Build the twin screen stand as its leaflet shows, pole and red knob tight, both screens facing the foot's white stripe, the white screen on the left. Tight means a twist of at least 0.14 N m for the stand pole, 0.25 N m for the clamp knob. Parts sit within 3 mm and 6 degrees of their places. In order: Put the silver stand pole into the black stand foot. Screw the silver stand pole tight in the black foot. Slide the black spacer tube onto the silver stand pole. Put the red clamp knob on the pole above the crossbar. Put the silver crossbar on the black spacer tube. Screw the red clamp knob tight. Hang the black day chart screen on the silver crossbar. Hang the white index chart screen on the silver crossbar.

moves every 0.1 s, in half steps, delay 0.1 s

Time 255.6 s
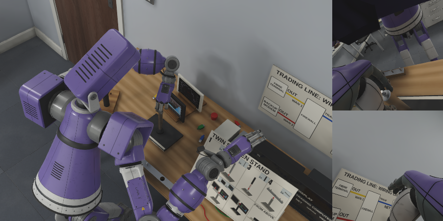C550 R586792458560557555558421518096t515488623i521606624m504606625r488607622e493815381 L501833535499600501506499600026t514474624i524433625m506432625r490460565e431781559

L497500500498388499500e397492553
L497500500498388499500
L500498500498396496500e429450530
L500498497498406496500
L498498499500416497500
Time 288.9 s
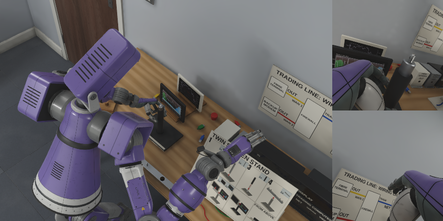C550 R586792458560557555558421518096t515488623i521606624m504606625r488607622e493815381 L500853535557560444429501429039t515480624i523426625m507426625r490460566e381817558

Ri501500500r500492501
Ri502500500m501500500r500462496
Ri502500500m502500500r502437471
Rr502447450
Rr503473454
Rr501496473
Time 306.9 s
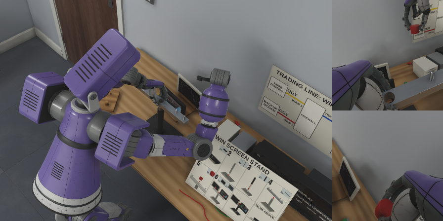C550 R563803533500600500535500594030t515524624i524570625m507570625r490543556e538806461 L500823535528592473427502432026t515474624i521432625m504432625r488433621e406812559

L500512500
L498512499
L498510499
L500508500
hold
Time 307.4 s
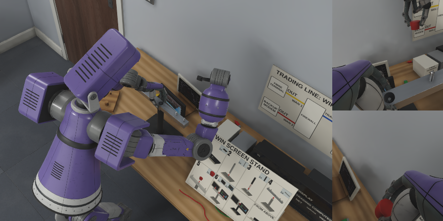C550 R563803533500600500535500594030t515524624i524570625m507570625r490543556e538806461 L500826535528592473427502432026t515474624i521432625m504432625r488433621e405814558

L500500500
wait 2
L500502500
L500506500
L500514500
L500518500
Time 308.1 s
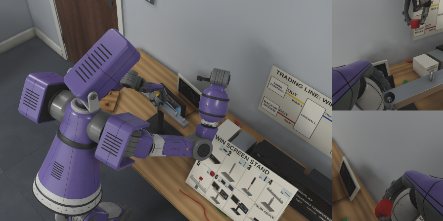C550 R563803533500600500535500594030t515524624i524570625m507570625r490543556e538806461 L500827535528592473427502432026t515474624i521432625m504432625r488433621e405815558

L500516500
L500512500
hold
hold
hold
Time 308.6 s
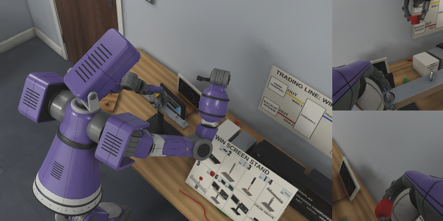C550 R563803533500600500535500594030t515524624i524570625m507570625r490543556e538806461 L500830535528592473427502432027t515474624i521432625m504432625r488433621e404816557

L500502500t500488497i500507498m500503499r500502499
Lt499500500i500501500m500501500r500501500
Lt500501500i500499500m500499500r500499500
Lt500501500i500498500m500498500r500498500
Lt500501500i500497500m500497500r500497500
Lt500502500i500497500m500497500r500497500
Lt500505500i500496500m500496500r500495500
Lt500504500i500498500
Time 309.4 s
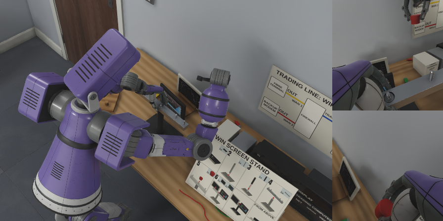C550 R563803533500600500535500594030t515524624i524570625m507570625r490543556e538806461 L500831535528592473427502432035t515478625i521428625m504428625r488428622e404816557

Li500499500
hold
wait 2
R492502501500496500500 L500494500t500505500i500495500m500495500r500495500
R482504500500494500500 L500486500t500506500i500493500m500494500r500493500
R464506499500490500500e501506486 L498472499
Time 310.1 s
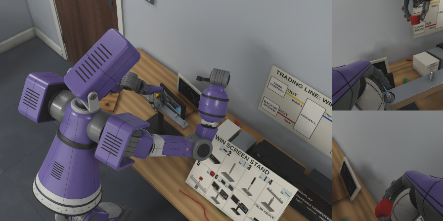C550 R561803534500600500533500594030t515524624i524570625m507570625r490543556e538807461 L500830535528592473427502432047t515484625i521422625m504422625r488422622e404816557

R447508498500484500500m500495499e505504478 L496460502498498499500t500501500i500499500m500499500r500499500e507478513
R427512497500480500500e506504471 L490446510495498496500t500503500i500497500m500497500r500498500
R410516499500474500500e503506474 L481436520492500494500r500498500
R399518500500472500500e496514486 L465434533488500490500
R398518499499470502500e490518497 L453438545486500486500
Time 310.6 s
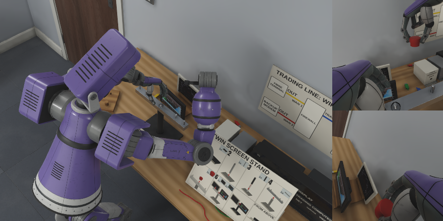C550 R542807534501600500515500599031t515525624i524570625m507570625r490543556e538808455 L497816538532589469428502431055t515488625i521418625m504418625r488418621e401810562

R393520498499470502500e497510495 L440450557483500483500
R395518499499470502500e497506497 L433466567481500482500
R395520499499470502500e491514511 L426486571478498482500
R395518499500470503500 L424500575478498479500
R408524499499472502500 L428526570478500479500
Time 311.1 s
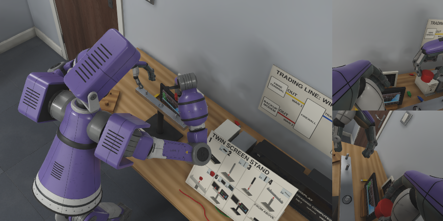C550 R515812534501600500488500599031t515525624i524570625m507570625r490543556e536812457 L480808555545577455428501430055t515488625i521418625m504418625r488418621e375811561

R422522498500476500500 L434542565478500479500
R440524498500482500500 L446558554481498482500
R457522499502488501500 L457566543483498483500
R479516501 L473560527487498487500
R490512500499496502500 L483550517489498491500
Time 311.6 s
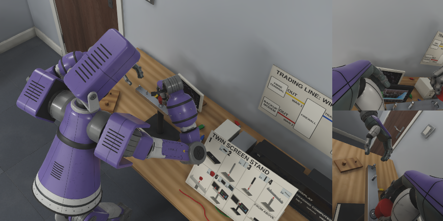C550 R501817534501600500474500597031t515525624i524570625m507570625r490543556e533816459 L468821567556560444429500430055t515488625i521418625m504418625r488418621e356816551

L492532506494500495500
L500518500
L503508497
hold
hold
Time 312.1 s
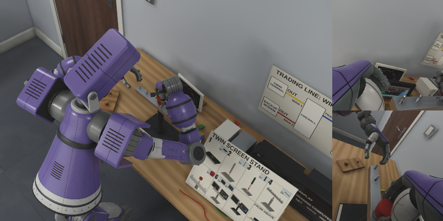C550 R501818534500600500473500596031t515525624i524570625m507570625r490543556e532817459 L467826568558558442429500430055t515488625i521418625m504418625r488418621e355818549

hold
Re511486493
Re532460480
Re545436470
R500500500e547426468
Re540424470
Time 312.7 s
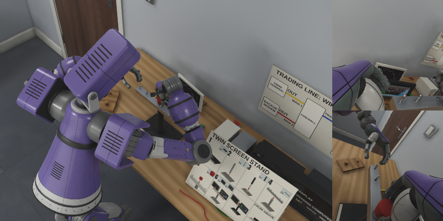C550 R501818534501600499473501596031t515525624i524570625m507570625r490543556e540805455 L467825568558558442429500430055t515488625i521418625m504418625r488418621e355818549

Re533428475
Re528428479
Re522432482
Re518434481
Re514436486
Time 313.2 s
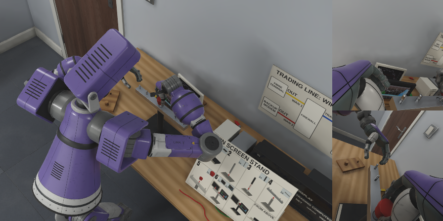C550 R501818534501600499473501596031t515525624i524570625m507570625r490543556e546788450 L467825568558558442429500430055t515488625i521418625m504418625r488418621e355818549

Re510438490
Re508442491
Re505440491
Re502442494
Re501444496
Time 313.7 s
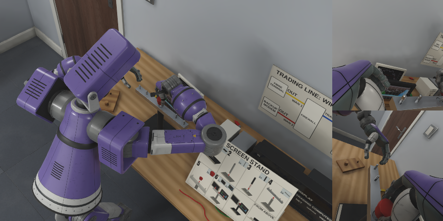C550 R501818534501600500473501596031t515525624i524570625m507570625r490543556e548772448 L467825568558558442429500430055t515488625i521418625m504418625r488418621e355817549

Re497446500
Re496442499
Re496452499
hold
hold
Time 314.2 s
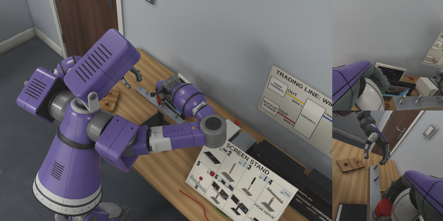C550 R501818534500600500473500596031t515525624i524570625m507570625r490543556e547761448 L467826568558558442429500430055t515488625i521418625m504418625r488418621e355818549

hold
hold
R502500501 L505504497t500497500i500503500m500503500r500503500
R502502501 L512510492t500493500m500502500r500505500
R502504501 L520518482t500498500i500502500m500502500r500502500
R500508503503500500500 L523522478t500496500i500503500m500502500r500502500
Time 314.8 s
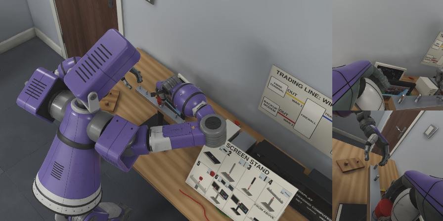C550 R501818534501600500473501596031t515525624i524570625m507570625r490543556e547761448 L469827566557558442429500430049t515484625i521420625m504420625r488421622e357819549

R499510502 L526522477t501486498i500509499m500506499
R500512500 L523522478t500498500i500501500m500501500
R501512498 L518518481t500503500i500499500m500501500
R500510500 L512512489t499501500i500501500m500502500r500503500
R500508500 L507506495t500497500i500505500m500508500r500508500
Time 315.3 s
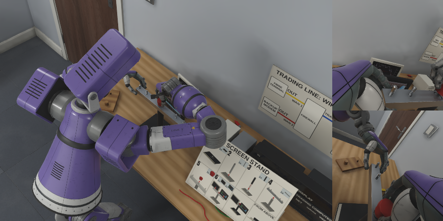C550 R501821534501600501473499596031t515525624i524570625m507570625r490543556e547763448 L474832561558558442429500430042t515481624i521424625m504423625r488422622e360823547

R500508500t503517495m499494498 Lm500505500r500505500
L500500500t500497500i500504500m500505500r500505500
Lt500497500i500504500m500504500r500504500
Lt500497500i500504500
L498500499t500493499r500505500
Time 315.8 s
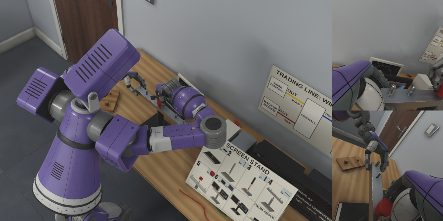C550 R501822534501600501473499596030t516525624i524571625m506570625r490543556e547763448 L475833561558558442429500430030t515476624i521431625m504431625r488431622e360823547

Lt501482495i500508498m500504498
Lt502475492i500512496m500506497
Lt502481494i500511497
Lt502482495i499512497m500508498r500502500
Rt501515497i499491498m500495499 Lt501484496i499511497
R500502500t500511498i499492499m501497500 Lt501485496
Rt500509499i499494499m501498500 Lt501486496i500510498m501507498
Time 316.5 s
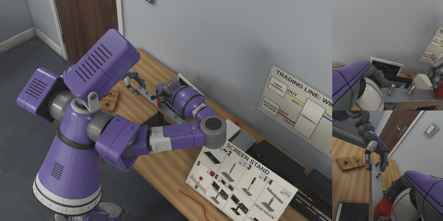C550 R501822534501600501473499596031t516525624i524571625m506570625r490543556e547763448 L475833560558558442429500430027t515473624i521431625m504431625r488436622e360823547

R500504500499500502500t500507499i499495499m500499500 Lt501487497i500508499m501506499
R501504498497506500500t500505499i500496499 Lt501488497
R500504497497538500500t500503499i500497499m500500499r500499501 Lt501489497i500507498m500505498
R500504497498572499500t500502499r500498503 Lt501490498i500506498m500504498
R500502497500596500500t501501500i499497500r500498504 Lt501492499i500505499
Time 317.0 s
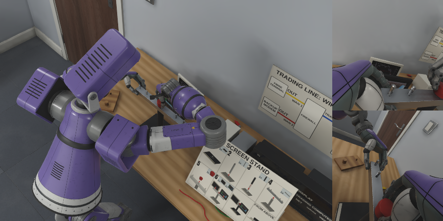C550 R501823534500600499489501599032t514524624i524572625m506571625r490543557e547763450 L475833560558558442429500429027t515474624i521432625m504431625r488436622e360823547

R498502499500610500500t502504500i499495500m500497500 Lt501492498m500504499
R498502499500616500500t502508499i499493499m500495499r500500501 Lt501490498
R498502499500618497500t502509498r500501498e460490622
R498502499500616497500t502506499i499495499m500497500 Lt500491498
R496502499498618499500t502504499i499496499m500499500r500501498e435468615 Lt500492498
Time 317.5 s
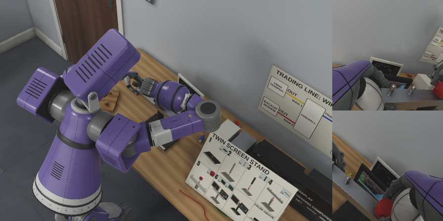C550 R501823534499600500576501565032t515524624i524571626m506570625r490542559e541762475 L475832560558558442429500430028t515474624i521431625m504431625r488436622e360823547

R496502499498620499500t501503499i499497499e425436601 Li500505499m500504499
R497500500497618497500t501502500m500500499r500499501e419416584 Lt501493499i500504499
R498500499497592497500t502503500r500499502e436438556 Lm500503499
R500500500498550499500t502507499i499495499m500498499 L500498500500498500500
Rt502509498i499494499m500497499r500500499
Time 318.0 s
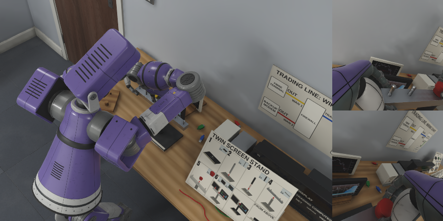C550 R500823534500600500598500479033t515523624i524571625m506571625r490542559e526749492 L474832561558558442429500430028t515475624i521432625m504431625r488436622e360823547

Rm500497500r500501498
Lt500493498
R500500500t501504500i499497500m500499500e494490501 Lt500494498i500503499
Rt500500501i500500499m500500499r500499502e492486501
Rt500499500i500501500m500501500 Lt501492498i500504499
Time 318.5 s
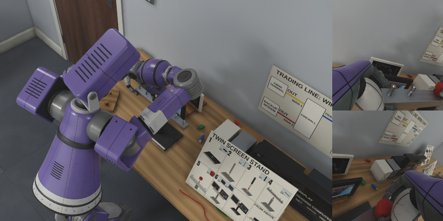C550 R500823534500600500597500476033t515523624i524571625m506570625r490543557e525747493 L475832560558558443430500429028t515475624i521432625m504431625r488436622e360822547

Rt500499500i500502500m500502500 L500502500t501488498i499506499m500504499
Rt500498499i500502500m500503500 Lt501485497i499508499m500505499
Rt500497500i500503500m500503500 Li499508498m500505498
Rt500497500i500502500 Lt501487497i500508498m500506498r500501500
Rt500497500m500502500r500499503 Lt501490498i500507499m500505499
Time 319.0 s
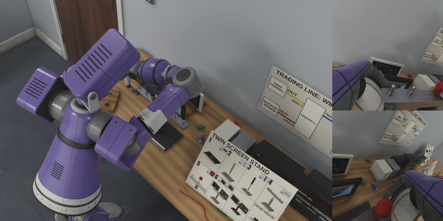C550 R500823534500600500597500476040t515520624i524575625m506574625r490541559e525747493 L475832560558558443430500429027t515474624i521432625m504431625r488437622e360823547

Rr500499505 Lt501491498i500505499
Ri500501500r500499505 Lt501492499
R500500500500476500500m500501500e502480488 Lt501494499i500504499m501503499
R500500500500432500500r500500502 Lt501495499i500503499
R501500498500396500500 Lt501495499i500502499m500502499
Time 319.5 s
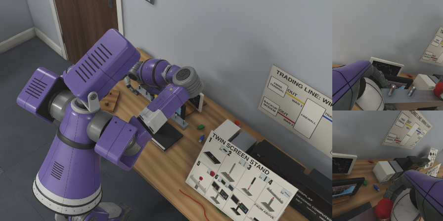C550 R500823534500600499600500497043t515518624i524576625m506576625r490540565e526744490 L474833561558558442430500429028t515475625i521432625m504432626r488437622e360823547

R501500498500384500500 Lt500496499
R501500498502384501500
R501500498502384501500e562510393 Lt500493499i500503500m500503499
R501498498502382501500 Lt501490498i500505499m500504499
R501498498500380500500e545514385 Lt501489498
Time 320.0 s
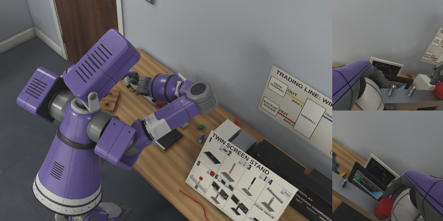C550 R500823534500600499554501584043t515518624i524576625m506576625r490540566e540746466 L475832561558558442430500429028t515475624i521432625m504431625r488437621e360823547

R501500498502392501500 Lt501491498
R502500501502406501500 Lt501492498i500504499
R503500500500418503500e506498458 Lt501493498
R503498503500424503500e503494474 Lt501493499
R503498503502428501500e507522488
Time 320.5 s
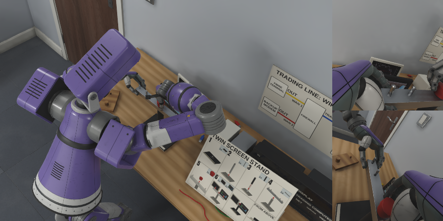C550 R500823533500600499475501597043t515518624i524576625m506576625r490540566e543747451 L475832561558558443430500429028t515475624i521432625m504432625r488437621e360823547

R503500503502434501500e515550494 Lt501491498
R502500501500432500500e517566504
R502500501500422500500e514580514 Lt501492498
R500502500500412500500e508580535
R502500501502402501500
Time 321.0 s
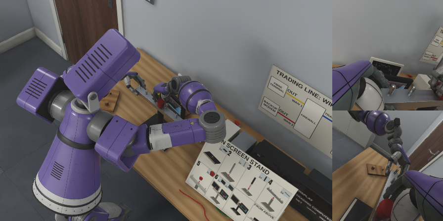C550 R501823534501600500421501561043t515518624i524576625m506576625r490540566e547763453 L475832560558558443430500429028t515475624i521432625m504432625r488437622e360823547

R499502502500392500500
R499500502500386500500
R499500502500382500500e466512602 Lt501491498
R500500503500380500500t500505500i500495500m500496500
R500500503500382497500e452498597
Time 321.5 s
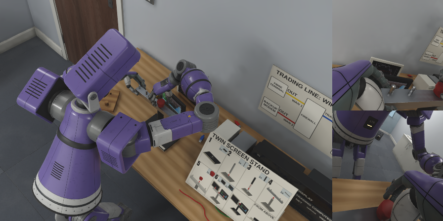C550 R501823534499600501405499467042t515519624i524575625m506575625r490540566e541770475 L475833561558558443430500429028t515475624i521432625m504432625r488437621e360823547

R499502502500380497500t500505500m500496500
R499500502500382497500t500501500i499500500m500500501e447482578
R499500502498434496500t500506499i499498500m500498500r500500499e465472546
R500500500499520494500t501513497i499495499m500496498r500500497
R504502498501588496500t501517496i499493499m500493498
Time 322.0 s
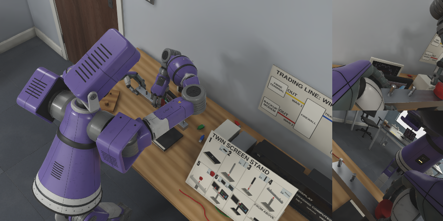C550 R500823534499600500443500418033t515523624i523570625m506570625r490540565e533767489 L474833561558558442430500429028t515475624i521432625m504432626r488437622e360823547

R505500497500614497500t501514497i500495499m500496499r500500497
R503500497498620499500t503515497i500493499m500495499r500500497e550498410
R503500497500620500500t505513498
R503500497500618500500t505511498i499494499r500500497e539486398
R501500496500620500500t505509498i499496499m500496499r500501497
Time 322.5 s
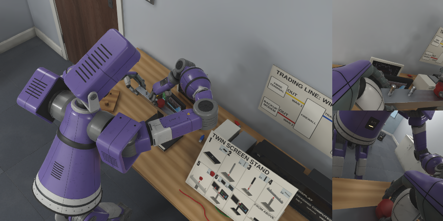C550 R501823534500600500400500505031t513524624i524570625m506570625r490540560e544767467 L475833561558558442430500429028t515475624i521432625m504432626r488437622e360823547

R501500496500614500500t505507499i499497499m500498500
R501502496502602501500t505505499r500501498e512474425
R501502496501594498500t504504500r500501499
R498502496501588498500t503504499r500501500
R498502496500582500500t502506499i499494499m500496499
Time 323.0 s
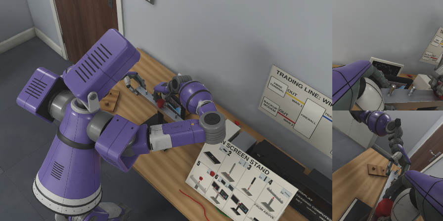C550 R501823534501600499441501581032t516524624i524572625m506571625r490542557e547760450 L474833561558558442430500429028t515475624i521432625m504432626r488437621e360823547

R498502496502580501500r500501500e501496486 Le502500501
R498502496500582500500t502507499m499495499r500501499
R498502496500584500500
R498502499501590498500r500500499
R498502499501604498500
